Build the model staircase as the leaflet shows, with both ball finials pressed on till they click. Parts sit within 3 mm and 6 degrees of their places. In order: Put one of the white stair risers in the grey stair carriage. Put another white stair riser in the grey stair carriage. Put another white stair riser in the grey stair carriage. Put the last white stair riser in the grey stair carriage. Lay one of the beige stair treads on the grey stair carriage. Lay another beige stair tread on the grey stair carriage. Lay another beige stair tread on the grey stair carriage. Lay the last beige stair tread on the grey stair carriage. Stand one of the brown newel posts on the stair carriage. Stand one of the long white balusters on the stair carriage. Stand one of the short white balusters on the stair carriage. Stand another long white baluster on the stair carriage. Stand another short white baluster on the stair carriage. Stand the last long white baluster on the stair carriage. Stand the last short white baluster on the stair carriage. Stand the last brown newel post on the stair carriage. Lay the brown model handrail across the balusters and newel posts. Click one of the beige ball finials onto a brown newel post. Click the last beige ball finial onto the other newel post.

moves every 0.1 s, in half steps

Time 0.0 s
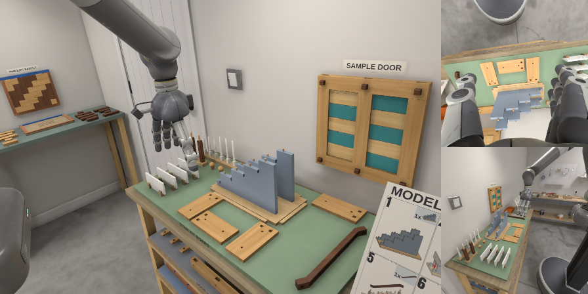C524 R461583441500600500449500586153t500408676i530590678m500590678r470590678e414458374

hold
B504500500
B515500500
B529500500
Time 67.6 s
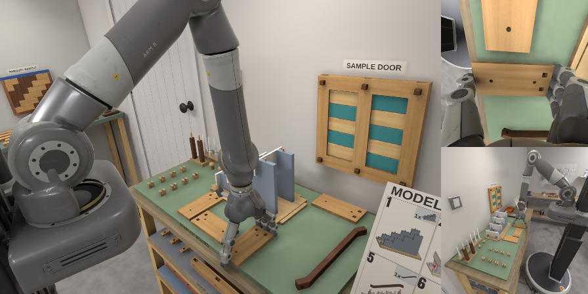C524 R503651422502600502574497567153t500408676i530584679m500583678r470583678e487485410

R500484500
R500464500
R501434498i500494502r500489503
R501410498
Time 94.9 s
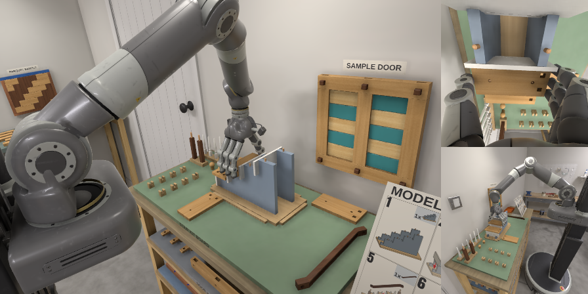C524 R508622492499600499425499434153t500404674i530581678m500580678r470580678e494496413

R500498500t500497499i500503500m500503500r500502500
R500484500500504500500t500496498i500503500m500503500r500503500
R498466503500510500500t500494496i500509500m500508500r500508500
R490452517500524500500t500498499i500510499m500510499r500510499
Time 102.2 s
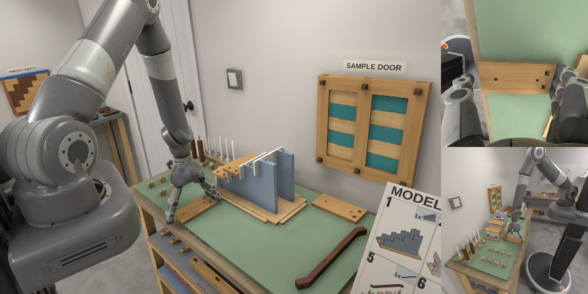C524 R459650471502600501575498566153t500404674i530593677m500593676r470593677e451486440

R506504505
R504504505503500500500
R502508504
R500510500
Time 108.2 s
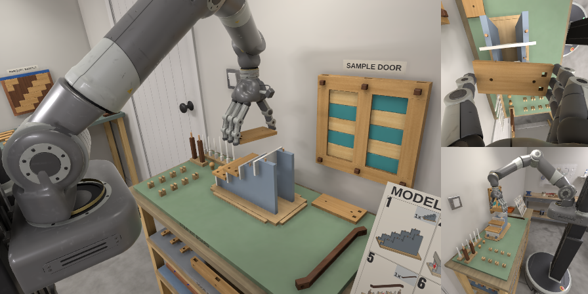C524 R516592484496600495419494442151t500408676i530583679m500583678r470583678e492484400

R517578483507480498500
R514562488e525530493
R508540493
R502522497t500516505m500489502r500489503
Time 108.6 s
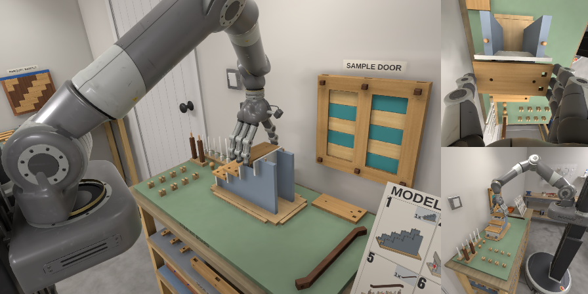C524 R519606481497600497425496434151t500408676i530583679m500583678r470583678e497490399

R500512497
R498506499
hold
R500500500
hold
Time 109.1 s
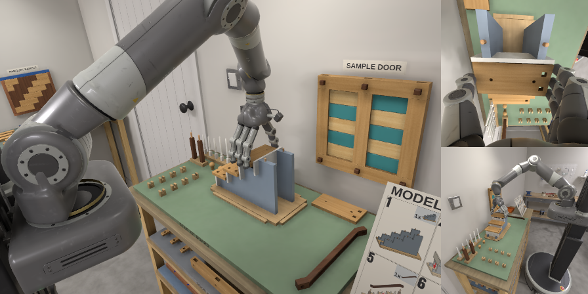C524 R519608481497600498424496435151t500408676i530583679m500582678r470582678e497491399

hold
hold
R500500497502500497500
R499502494504498495500
R500504493504498495500
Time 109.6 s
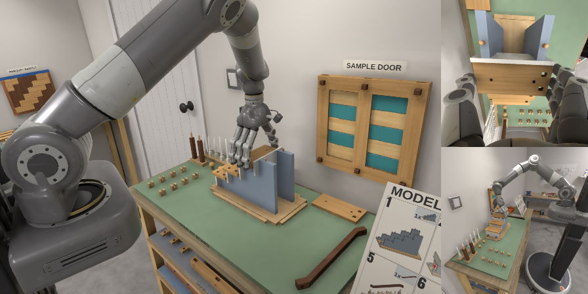C524 R519608480500600499425499434151t500408676i530583679m500582678r470582678e497490398

R504504495504500495500
R502506497
R500508500
R498510499
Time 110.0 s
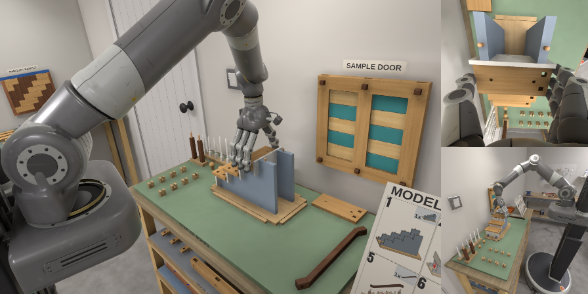C524 R520610480501600500425501434151t500408676i530583679m500582678r470582678e497490398

R500508500
R500508500
R500508500
hold
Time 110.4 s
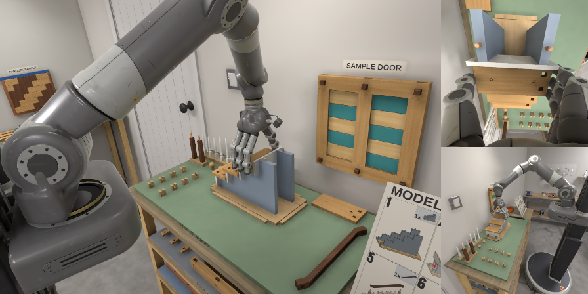C524 R520612480501600500425501434151t500408676i530583679m500582678r470582678e498491398

hold
Rt500512504i500496501m500492502r500492502
Rt500504502i500499501m500497501r500497501
R500500500t500499500i500501500m500501500r500501500
R501496498t500498500i500502500m500502500r500502500
R501482496500502500500t500498499i500503500m500504500r500504500
R502464491500504500500t500497498i500505499m500504500r500504500
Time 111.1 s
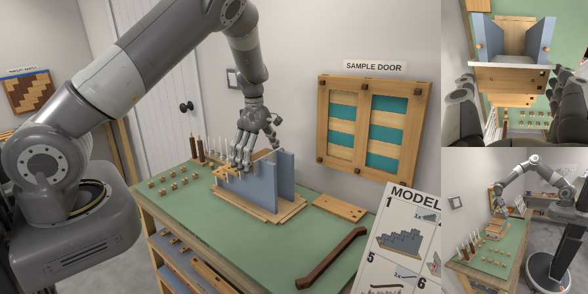C524 R520609479501600500424501435153t500405675i530586679m500586678r470586678e497490397

R505438476503510500500t500496498i500508498m500510498r500509498
R512418459503518500500t500498499i500507497
R527410440503526500500
R541414428504534501500
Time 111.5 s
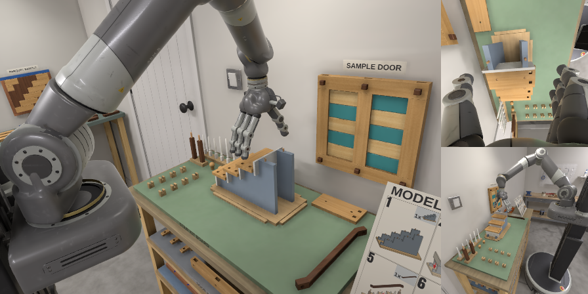C524 R524591469502600503414503448153t500403673i530593676m500594676r470593676e491478387

R563436427504542501500i500502499
R585464428504546501500r500501500e498488452
R599500436504548501500e520514465
R604530443504548501500
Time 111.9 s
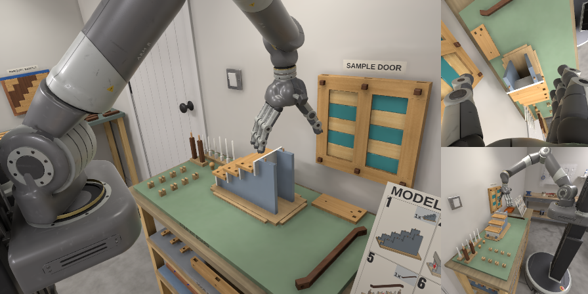C524 R543586454503600506402504482153t500403673i530594676m500594676r470595676e490475376

R601552450506548502500
R595566458507546500500
R590578462507544500500
R584586467507544500500
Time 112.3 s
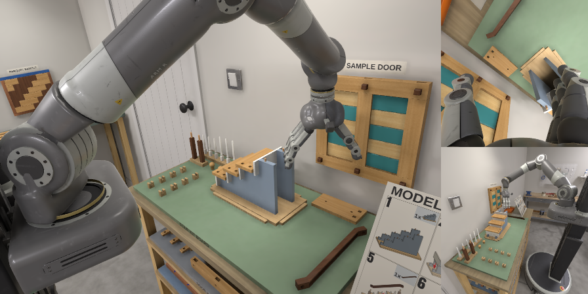C524 R564602444504599509402502518153t500403673i530594676m500594676r470595676e500486374

R579592471510544500500
R574596477510546500500
R565602486512548501500
R553604502512548501500
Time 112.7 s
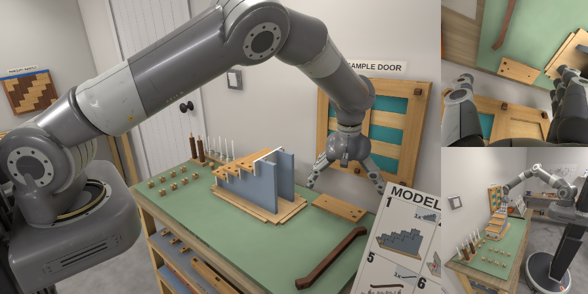C524 R580624440506599515415497552153t500403673i530594676m500594676r470594676e510502374

R527592525512542501500
R498576550510536500500
R471554570507528500500
R458538578506518499500
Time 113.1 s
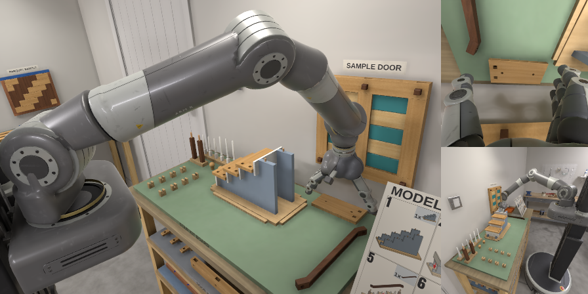C524 R579639452509598519431492572153t500403673i530594676m500594676r470594676e514514381

R466526567506508499500
R481520546503504500500
R493514527
R499508514
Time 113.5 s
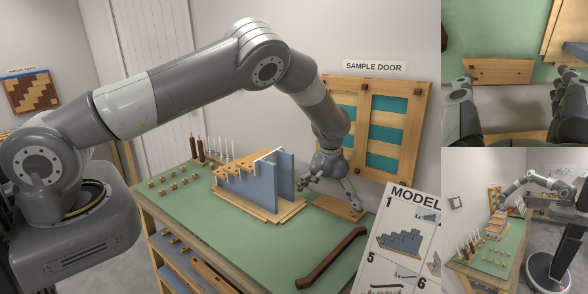C524 R575643461510597520433491574153t500403673i530594676m500594676r470594676e513516389

R501504506
R500504503
hold
R500500500
hold
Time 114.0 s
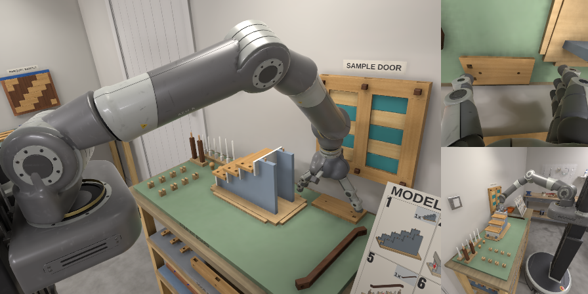C524 R575644461510597521433491574153t500403673i530594676m500594676r470594676e513518389

hold
R497506500
R496510502
R496512502
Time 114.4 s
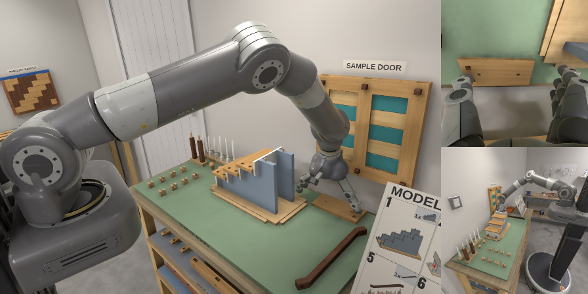C524 R575645461510597521433491574153t500403673i530594676m500594676r470594676e513518390

R499510502
R500508500
R501504498
R502502497t500501500
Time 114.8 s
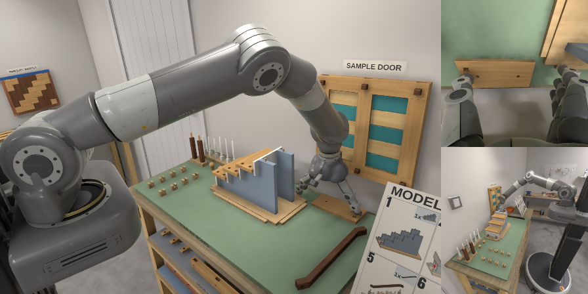C524 R575646461510597521433491574153t500403673i530594676m500594676r470594676e513519390

R503502492
R504502488
R505502484
R507502480
